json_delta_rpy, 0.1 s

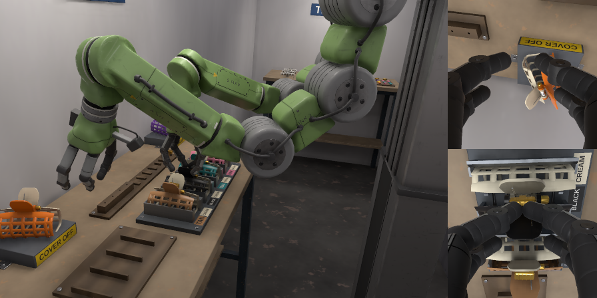R 437 71 952, 1 -1 -100, -100 0 -1, 0, tips 18 -7 147, 18 8 147, -18 29 147, -18 -29 146. L 545 332 1020, 35 -16 -92, 0 98 -17, 20, tips 19 18 147, 18 -18 147, -18 -40 147, -18 41 147. Base. Camera 127 899 1333, 23 -91 -35, -96 -26 4

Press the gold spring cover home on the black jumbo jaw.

{"right": {"position": {"x": 0.1, "y": 0.2, "z": 11.4}, "grip": 0.01, "thumb": {"thumb_x": 0.0, "thumb_y": 0.9, "thumb_z": -1.2}, "index": {"index_x": 0.0, "index_y": 0.6, "index_z": -2.4}}}
